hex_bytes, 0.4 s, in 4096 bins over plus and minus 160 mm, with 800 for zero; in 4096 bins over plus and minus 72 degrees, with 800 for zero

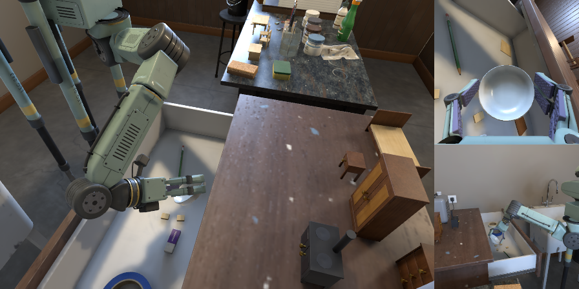R -54 562 380, 73 50 46, 66 -68 -32, 98. Camera 658, 3 72 69, 100 -4 0

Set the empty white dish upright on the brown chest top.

8F69AC69B7E778CAA2496
